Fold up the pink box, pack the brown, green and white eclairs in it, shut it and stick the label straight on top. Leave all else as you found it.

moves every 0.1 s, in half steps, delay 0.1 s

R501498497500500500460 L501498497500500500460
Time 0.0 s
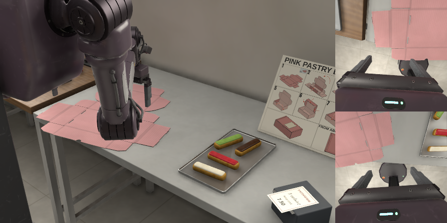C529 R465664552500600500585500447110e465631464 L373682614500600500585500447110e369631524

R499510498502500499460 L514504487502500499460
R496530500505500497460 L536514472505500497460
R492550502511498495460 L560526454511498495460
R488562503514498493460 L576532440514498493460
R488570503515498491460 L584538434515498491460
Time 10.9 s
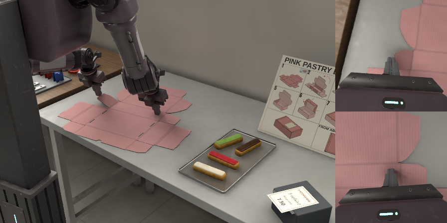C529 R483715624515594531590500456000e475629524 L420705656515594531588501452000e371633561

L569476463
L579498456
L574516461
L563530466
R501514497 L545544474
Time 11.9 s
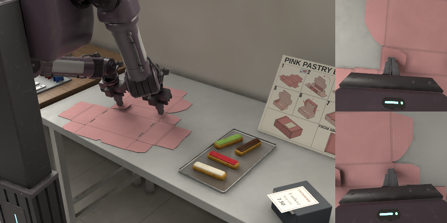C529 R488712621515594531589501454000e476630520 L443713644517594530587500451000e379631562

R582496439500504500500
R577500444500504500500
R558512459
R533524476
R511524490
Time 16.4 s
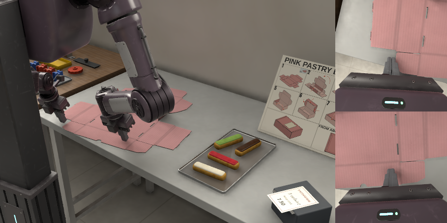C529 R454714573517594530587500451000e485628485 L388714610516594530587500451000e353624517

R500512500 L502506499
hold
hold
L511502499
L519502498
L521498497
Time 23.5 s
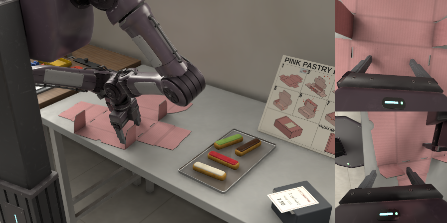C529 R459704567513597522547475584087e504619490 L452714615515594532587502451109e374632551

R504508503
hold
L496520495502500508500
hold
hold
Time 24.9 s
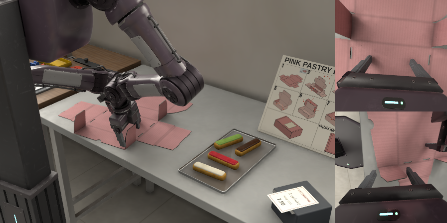C529 R460707568513597522548475584087e504620491 L452715615517594531587500450109e374633551

R507490519
R507484514
R509476518
R513472523
R517470532
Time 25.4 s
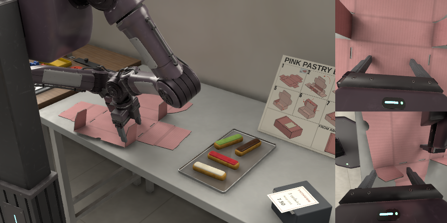C529 R461703572512597521548475584087e501622490 L452715615517594531587500450109e374633551

R521470539
R523472544
R527478549
R529486553
R529492553
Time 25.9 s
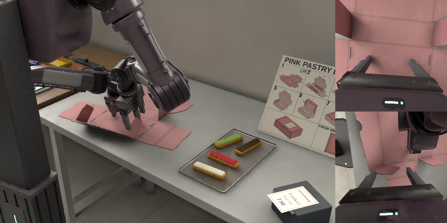C529 R466695581512597521548476585087e494626493 L452715615517593531587501450110e374633551

R528500551
R527504549
R526508545
R524510542 L496516495
R517510527 L488498493503500507500
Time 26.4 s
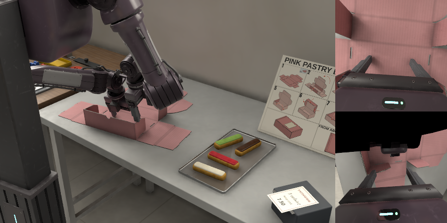C529 R472695592512597521548476585087e492627500 L452715615517594531587500450109e374633551

R512512516 L478472491504500505500
L468438489507500501500
L460418481506502499500
L455424461506502499500
L454438444506500499500
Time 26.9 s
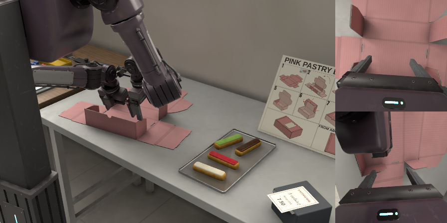C529 R474696595511597520548477585087e491628503 L445701611517592535586503450110e360633547

L459460427504500498500
L466482419504500498500
L480504434505502497500
L495522456
L501530479502500499500
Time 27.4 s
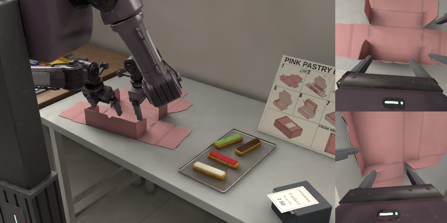C529 R474696595511597520548477585087e491628503 L436694594519590539586503449110e348632543

R506506508505502497505 L502530495
R512494521 L500518500
R523484540 L498518501
R540488565500500500500
R549496576493500503500
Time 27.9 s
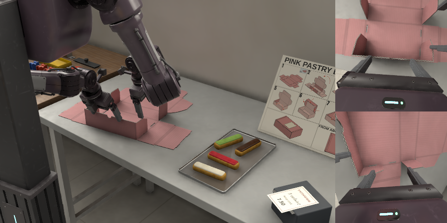C529 R477694601512597521548476584092e490627510 L436698591522589539586501449110e346631540

R549502581486500507500
R542510575483502510500
R526538550479502512500
R510568522479500512500
R504568503486500509500
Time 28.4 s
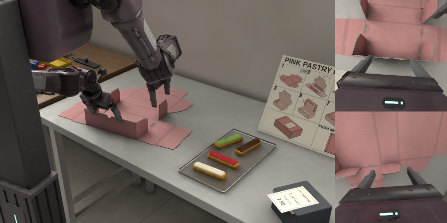C529 R487698618504600507550492586092e486621533 L436698591522589539586501449110e346631540

R501550493493502503500
R500528491
hold
hold
hold
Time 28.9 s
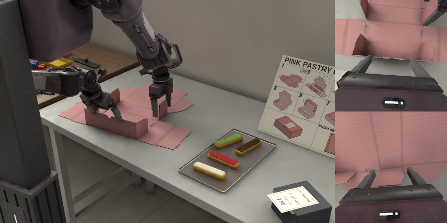C529 R488709618500600500551500586092e485617542 L436698591522589539586501449110e346631540

hold
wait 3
R502500490500500500488
R501498484
R497492484
R493486486
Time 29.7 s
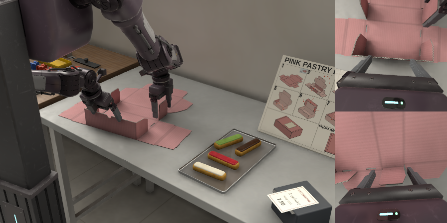C529 R488709617500600500551500586092e485618539 L436698591522589539586501449110e346631540

R493478486
R489472481
R481476469
R478476462
R474480455
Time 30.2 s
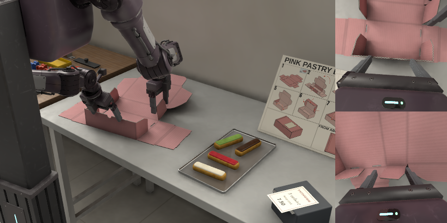C529 R485702613501600501551499586081e485622533 L436698591522589539586501449110e346631540

R473484451
R472492449
R473498451
R471506452
R472512454
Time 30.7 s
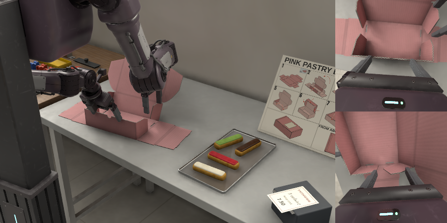C529 R478697601501600501551498586080e479629520 L436698591522589539586501449110e346631540

R474516455
R477518460
R484518476
R491520491
R493522494497498504500
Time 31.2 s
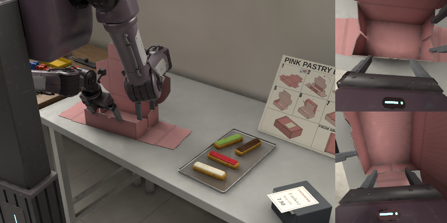C529 R473699594501600501551498586079e478631514 L436698591522589539586501449110e346631540

hold
hold
L490494516499500507460
L475476532497500508460
L456468556498500505460
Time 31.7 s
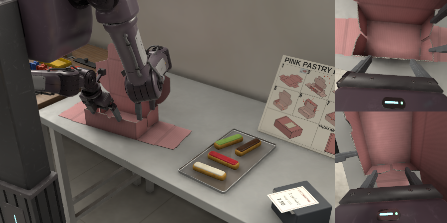C529 R473699594501600501551499586079e478631514 L435697593521590539586502449110e345631541

L438474571497500504460
L430482577496500502460
L429488580498498501470
L430490577498498501500
L430492577496500502500
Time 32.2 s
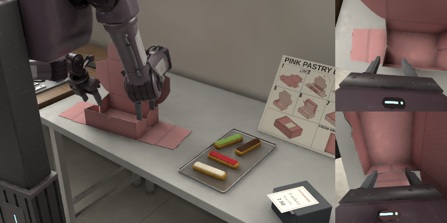C529 R473699594501600501551499586079e478631514 L420691611519591537586502450054e339629538

L428498578
L428508576498500501500
L428522572498500501500
L430536566496500502500
L431544566
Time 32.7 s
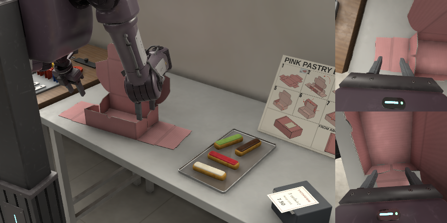C529 R473699594501600501551499586079e478631514 L398694634518592534586502449050e353631535

L433550565498498501500
L435556559496498500500
L442560551
L463558533498500501500
L483550515
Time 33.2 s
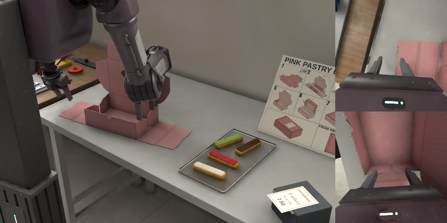C529 R473699594501600501551499586079e478631514 L383708649518593531587500450050e357633547

L497532504499500503500
L504516498
L508506494
L512502492
L514504491
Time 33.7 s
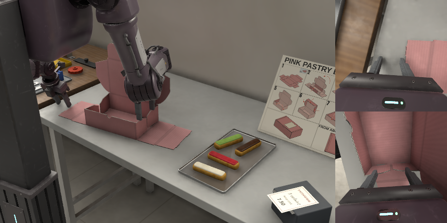C529 R473699594501600501551499586079e478631514 L381715651517594530587501450050e356633551

hold
hold
hold
L508494494
R497520493 L508482494
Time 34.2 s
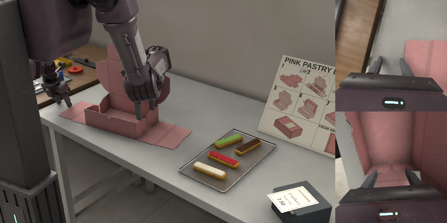C529 R473699594501600501550499586079e478631514 L382715649517594530586501450050e356633550

L505470497
L509464496
L516456492
L523454487
L532460483
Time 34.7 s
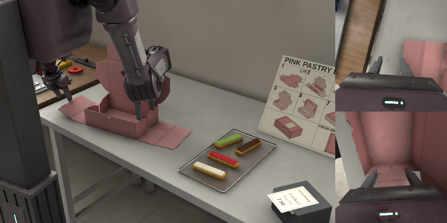C529 R473699594501600501550499586079e477631514 L384706649516594530587501450049e356633547

L539468479499500498500
L549482473
L549496473
L545510474
L542514476
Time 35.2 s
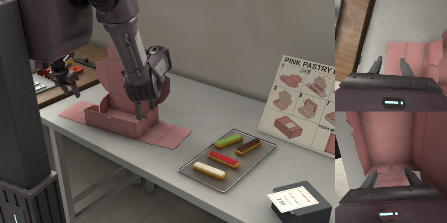C529 R473699594500600501550499586079e477631514 L395701642517594530587500450050e356633543

L542492476504500498500
L544462475509500496500
L550454470510500493500
L559462466510500493500
L569478463511500495500
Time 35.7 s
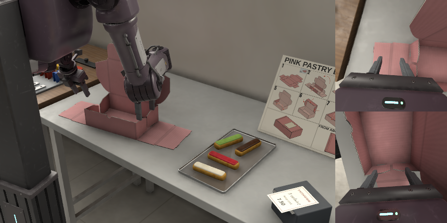C529 R473699594500600501550499586079e477631514 L409694634521591536587500450050e351631537

L572492460511500495500
L565508460510500493500e494500501
Re514496502 L555524467508500494488e506502499
L533538480502502499500
L509548496495500504500
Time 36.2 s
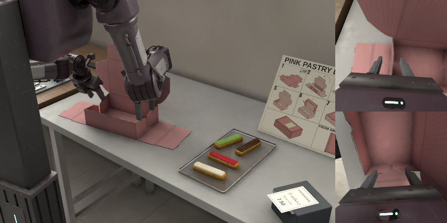C529 R473699594500600501550499586079e478631515 L424697625525587543587500450050e349631538

L503552507489500510500
L509548514485500516500
L510544513484500518500
L507540510484498518500
L502530504487498515500
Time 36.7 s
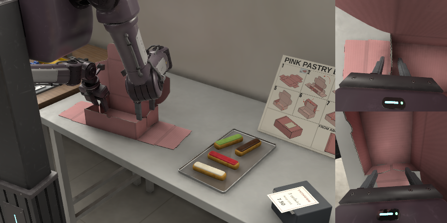C529 R473699594500600501550499586079e478630515 L426710627513594533586505450038e357633547

L498520501490500511462
L496510502494500507500
L495502503
L493500503496500495500
L493504503495502494500
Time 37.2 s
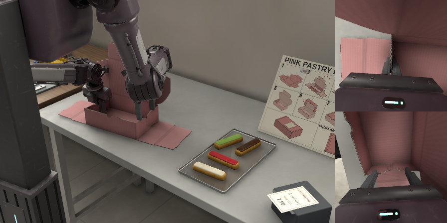C529 R473699594500600501550499586079e478630515 L425713628510596525587504450003e362634551

L493506503496500495500
L495500503495500494500
L495496503
hold
hold
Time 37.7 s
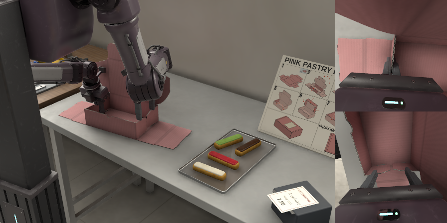C529 R473699594500600501550499586080e478630515 L425714629514597522586499449002e364634549

L498498501498496496540
L502498499498496496540
L502496499498496496540
L499490498500498496540
L497472495500500496537
L495450494501500497500
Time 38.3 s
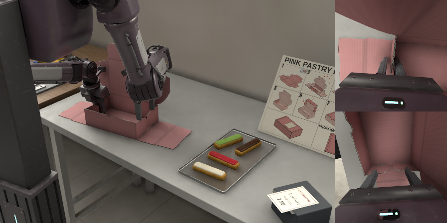C529 R473699594500600501550499586079e478630515 L424713628514597522586499450028e364634548

L489428494502500499500
L479416497502500499500
L453432509502500499500
L431460523504500500500
L420484536
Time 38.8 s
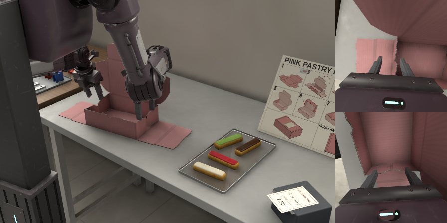C529 R473699594500600501550499586079e478630515 L416694629516596524586498450050e357633541

L416502542502500499500
L418518543502500499500
L421528544503500501500
L425536547504500500500
L432544548
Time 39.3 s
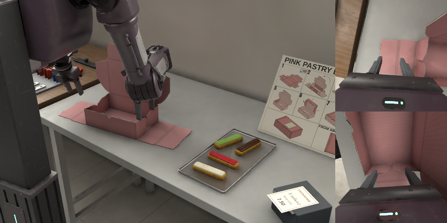C529 R473699594500600501550499586079e478630515 L396696640516595526586499449050e363633539

L439554544504500498500
L445560539504500500500
L465558523
L485548509503500501500
L496530502
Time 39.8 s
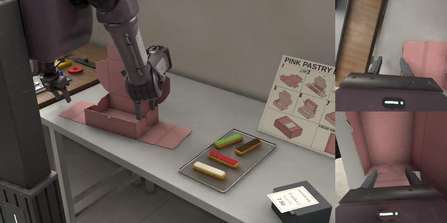C529 R473699594500600501550499586079e478630515 L381711651517594529586500449050e364634549

L504516498
L511506495
L515502491
L521504488
L519504489
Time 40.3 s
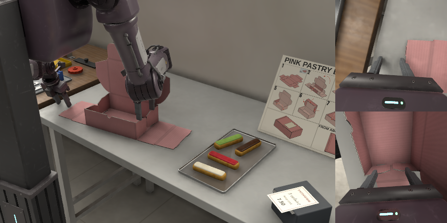C529 R473699594501600501550499586079e478630515 L381715650517594530586501449050e363634550

L517504490
hold
L510504493499500498500
hold
hold
